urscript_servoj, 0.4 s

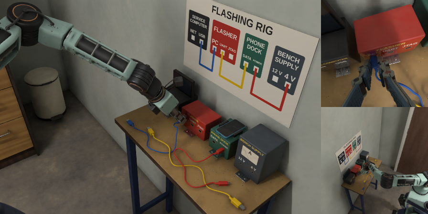R joints -49 76 -64 96 -65 -47 -72, 705 88 55, 56 9 -82, 15 -99 -1, 15. Torso joints 390. Camera 243 -634 745, 37 71 -60, 88 -47 0
servoj([-0.8485, 1.3342, -1.1218, 1.6698, -1.1349, -0.8119, -1.2497])
rq_move(228)
set_torso([0.390])

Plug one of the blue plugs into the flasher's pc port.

servoj([-0.8481, 1.3296, -1.1199, 1.6755, -1.1345, -0.8120, -1.2569])
rq_move(202)
